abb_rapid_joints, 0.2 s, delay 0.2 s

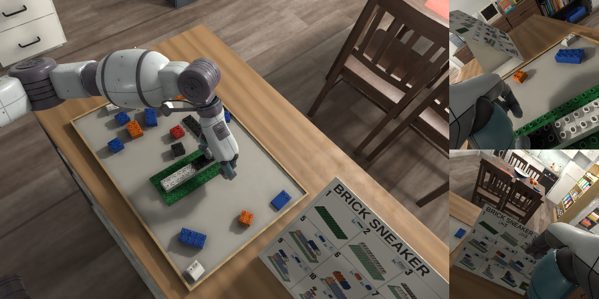R joints 121 67 -38 104 -102 105 -152, 666 -451 368, 0 0 -100, 100 0 0, 119, tips 21 -14 152, 30 130 154, 6 130 155. L joints 106 27 -57 84 88 -80 -34, 811 -4 38, 1 2 -100, -11 99 1, 19, tips 23 -31 129, 25 -87 135, 9 -54 92. Torso joints 285. Base. Camera 505 -320 848, 37 36 -85, 82 -56 12
T_ROB_R: MoveAbsJ [121.1,67.2,-38.2,103.9,-102.0,105.1,-152.0], vmax, fine, tool0;
T_ROB_R: g_MoveTo 119.0;
T_ROB_R: Set_thumb [21.3,-13.6,151.9];
T_ROB_R: Set_index [29.9,129.6,153.6];
T_ROB_R: Set_middle [5.8,130.2,154.5];
T_ROB_L: MoveAbsJ [105.7,26.6,-57.1,84.2,88.2,-79.9,-33.6], vmax, fine, tool0;
T_ROB_L: g_MoveTo 19.2;
T_ROB_L: Set_thumb [23.1,-31.4,129.4];
T_ROB_L: Set_index [25.5,-87.4,134.8];
T_ROB_L: Set_middle [8.8,-54.5,92.3];
Set_torso [285.1];
Set_base [0.0,0.0,0.0];

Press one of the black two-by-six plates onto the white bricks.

T_ROB_R: MoveAbsJ [121.2,66.8,-38.5,103.3,-102.4,105.1,-152.3], vmax, fine, tool0;
T_ROB_R: Set_thumb [21.2,-13.5,151.9];
T_ROB_L: MoveAbsJ [103.8,26.6,-57.1,83.2,88.5,-78.6,-35.3], vmax, fine, tool0;
T_ROB_L: g_MoveTo 26.0;
T_ROB_L: Set_thumb [25.5,-24.0,137.6];
T_ROB_L: Set_index [25.5,-87.2,134.7];
T_ROB_L: Set_middle [8.8,-54.4,92.3];
Set_torso [283.9];
